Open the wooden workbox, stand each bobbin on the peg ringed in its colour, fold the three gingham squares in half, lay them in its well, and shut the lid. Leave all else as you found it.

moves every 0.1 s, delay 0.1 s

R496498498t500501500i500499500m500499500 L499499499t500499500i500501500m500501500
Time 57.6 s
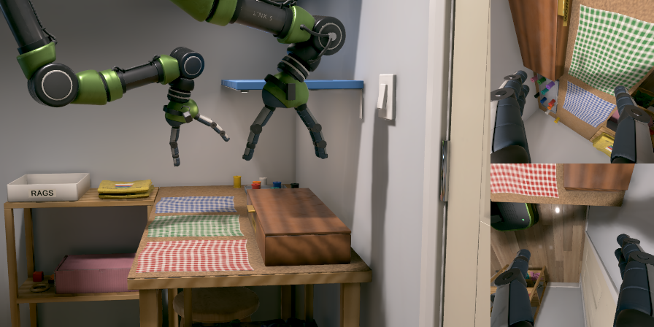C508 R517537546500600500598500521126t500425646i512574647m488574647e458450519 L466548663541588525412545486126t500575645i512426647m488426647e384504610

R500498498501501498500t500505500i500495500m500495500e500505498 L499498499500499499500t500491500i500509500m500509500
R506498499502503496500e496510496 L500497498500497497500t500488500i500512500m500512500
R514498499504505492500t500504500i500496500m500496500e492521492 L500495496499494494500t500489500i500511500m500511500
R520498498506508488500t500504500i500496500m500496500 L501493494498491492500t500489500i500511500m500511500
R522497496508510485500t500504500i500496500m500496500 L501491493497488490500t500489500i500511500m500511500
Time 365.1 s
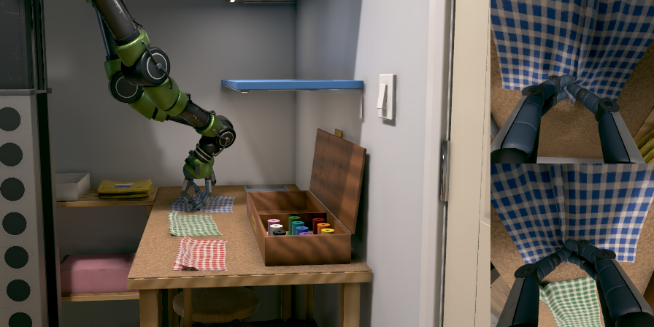C508 R460599717500600500600500504000t500489643i512498645m488499644e429493666 L458598764501600500400501495000t500501644i512492647m488490644e400507742

R499502499
hold
hold
R499501499 L498502500
hold
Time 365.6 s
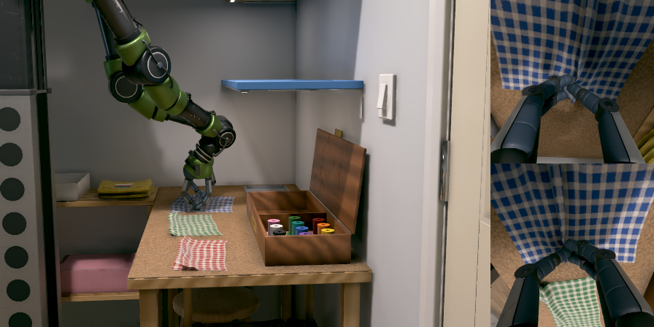C508 R460599717500600500600500505000t500489643i512498645m488499644e430492666 L458598764501600500400501495000t500501644i512492647m488490644e400507742

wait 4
L498501500
hold
hold
L498502500
hold
hold
R499502499
hold
R499501499 L498501499
hold
hold
L498502500
hold
hold
hold
R499497500500500498500 L498498499501500499500
R500493500500500496500 L498493498501500497500
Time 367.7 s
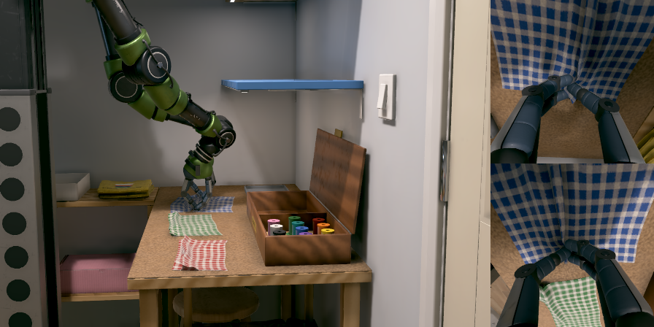C508 R460599717500600500600500505000t500489643i512498645m488499644e430493666 L458598764501600500400501495000t500501644i512492647m488490644e400507742

R500485501500500494500 L499486498501500494500
R501479501501500492500 L500480497501500492500
R502475500501500489500 L500476497501500489500
R503474499501500487500 L500474498501500487500
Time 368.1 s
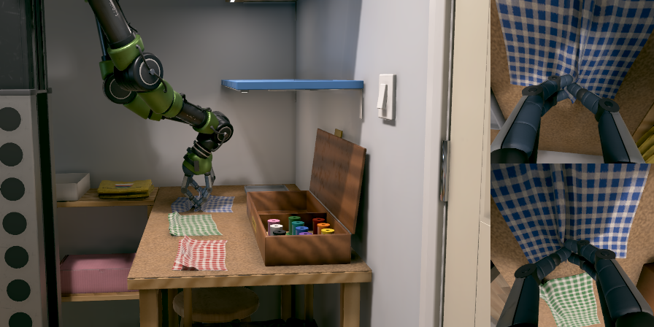C508 R460595717506600500600494505000t500489643i512498645m488499644e425497662 L458595764506600501400506495000t500501644i512492647m488490644e395508740

R505473499501499485500 L502474499501499485500
R506473500501498483500 L504474500501498483500
R508473500501498482500 L506475500501498482500
R509474500501498482500 L508475500501498482500
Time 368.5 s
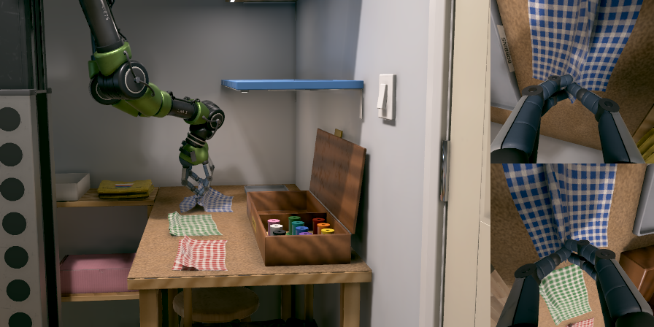C508 R463586717524597502597476506000t500489643i512498645m488499644e415503653 L460586764524597502403524494000t500501644i512492647m488490644e383509737

R510475500501498482500 L509476499501498482500
R511477500501498482500 L510477499501498482500
R512479500502499482500 L511479500502499482500
R513481501502499482500 L512480500502499482500
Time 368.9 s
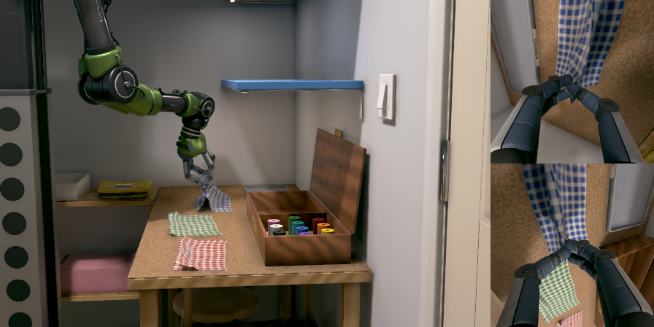C508 R467579718542591504590458507000t500489643i512498645m488499644e410505648 L463579764542591504410542493000t500501644i512492647m488490644e375508734

R515482500501500482500 L514482501502499483500
R517483501501500482500 L516484500501500483500
R519485501501500483500 L518485501501500483500
R521486501502500483500 L519487501501500484500
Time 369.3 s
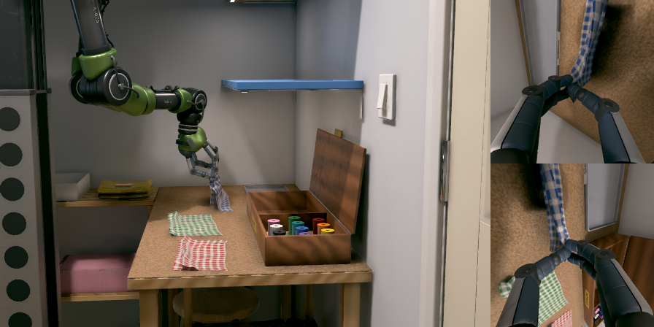C508 R472573718558581505581442507000t500489643i512498645m488499644e407506646 L469574764558582505419558493000t500501644i512492647m488490644e371508732

R519489501501500486500 L518489501501500486500
R516491500501500488500 L515491501501500488500
R510495500 L510494500501500492500
hold
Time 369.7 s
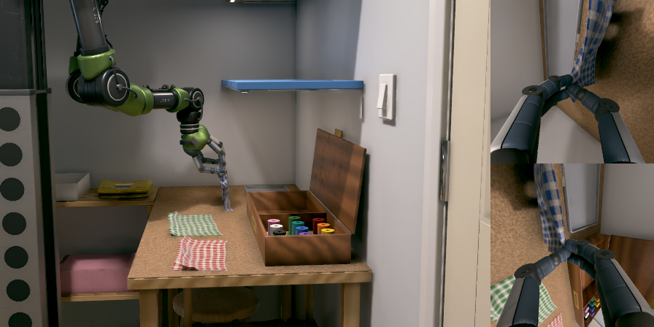C508 R478570719568573506573432506000t500489643i512498645m488499644e406506645 L474571765568573506427568494000t500501644i512492647m488490644e369507731

hold
hold
hold
hold
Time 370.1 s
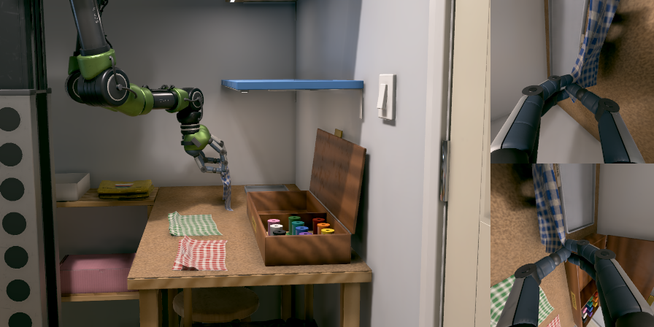C508 R479570719569572506572431506000t500489643i512498645m488499644e406506645 L475570765569572506428569494000t500501644i512492647m488490644e369507731

hold
hold
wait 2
R499503499 L498503499
R498507499 L498508499
